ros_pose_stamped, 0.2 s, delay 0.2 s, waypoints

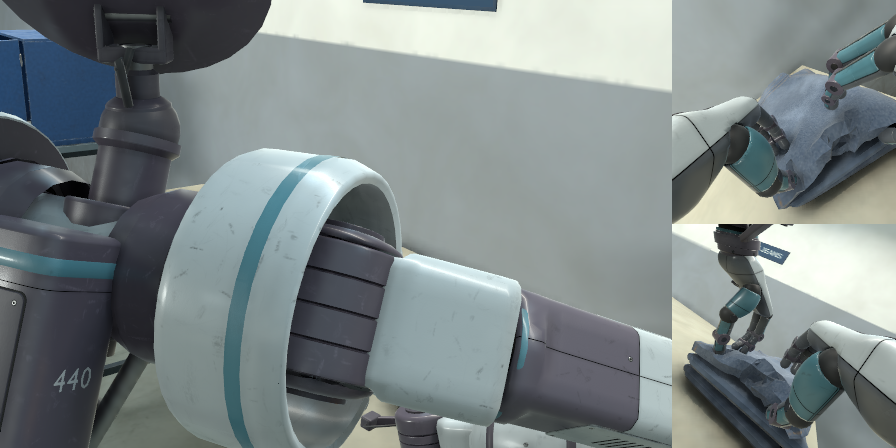R 621 -211 101, 71 -4 -71, 70 -5 71, 64, tips 23 15 153, 30 99 155, 6 99 154. L 705 -104 94, 11 -8 -99, -82 56 -14, 37, tips 22 -30 153, 30 -89 155, 6 -86 154. Base. Camera -403 -426 733, 86 39 -32, 42 -91 3
right_pose: {position: {x: 0.6213, y: -0.2113, z: 0.1007}, orientation: {x: 0.674, y: 0.631, z: 0.263, w: 0.279}}
right_gripper: {position: 0.0637}
right_thumb: {thumb_x: 0.0227, thumb_y: 0.0147, thumb_z: 0.1534}
right_index: {index_x: 0.0296, index_y: 0.0990, index_z: 0.1546}
right_middle: {middle_x: 0.0057, middle_y: 0.0986, middle_z: 0.1542}
left_pose: {position: {x: 0.7046, y: -0.1040, z: 0.0943}, orientation: {x: -0.464, y: 0.883, z: -0.061, w: 0.032}}
left_gripper: {position: 0.0368}
left_thumb: {thumb_x: 0.0216, thumb_y: -0.0302, thumb_z: 0.1535}
left_index: {index_x: 0.0298, index_y: -0.0887, index_z: 0.1549}
left_middle: {middle_x: 0.0061, middle_y: -0.0861, middle_z: 0.1540}
base: {forward: 0.0000, left: 0.0000, turn_left: 0.000}

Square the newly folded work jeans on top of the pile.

right_pose: {position: {x: 0.6268, y: -0.2180, z: 0.1052}, orientation: {x: 0.673, y: 0.631, z: 0.265, w: 0.282}}
right_gripper: {position: 0.0587}
right_thumb: {thumb_x: 0.0207, thumb_y: 0.0201, thumb_z: 0.1525}
right_middle: {middle_x: 0.0057, middle_y: 0.0990, middle_z: 0.1541}
left_pose: {position: {x: 0.7049, y: -0.1042, z: 0.0938}, orientation: {x: -0.466, y: 0.882, z: -0.064, w: 0.035}}
left_thumb: {thumb_x: 0.0216, thumb_y: -0.0305, thumb_z: 0.1534}
left_index: {index_x: 0.0299, index_y: -0.0874, index_z: 0.1543}
left_middle: {middle_x: 0.0061, middle_y: -0.0860, middle_z: 0.1540}
base: {forward: 0.0004, left: 0.0004, turn_left: 0.000}
